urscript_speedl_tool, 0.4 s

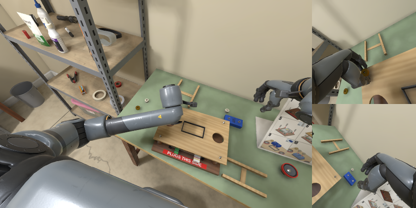R 390 410 309, 1 100 -2, 13 2 99, 30, tips 17 24 123, 26 70 124, 6 70 125, -13 40 67. L 80 563 413, -1 100 -1, -12 -1 -99, 29, tips 17 -25 123, 26 -70 125, 6 -70 125, -13 -40 67. Base. Camera 1493, 0 80 60, 100 0 0

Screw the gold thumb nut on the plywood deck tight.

speedl(in_tool([-0.001, 0.001, 0.000, 0.00, 0.00, 0.00]), a=5) # right
rq_move(175) # right
set_thumb([0.000, 0.000, 0.000]) # right
set_index([0.000, 0.000, 0.000]) # right
set_middle([0.000, 0.000, 0.000]) # right
set_ring([0.000, 0.000, 0.000]) # right
speedl(in_tool([0.000, 0.000, 0.000, 0.00, 0.00, 0.00]), a=5) # left
rq_move(207) # left
set_thumb([0.000, -0.011, 0.002]) # left
set_index([-0.003, 0.019, 0.000]) # left
set_middle([0.000, 0.018, 0.000]) # left
set_ring([0.000, 0.000, 0.000]) # left
set_base([0.000, 0.000, 0.000])
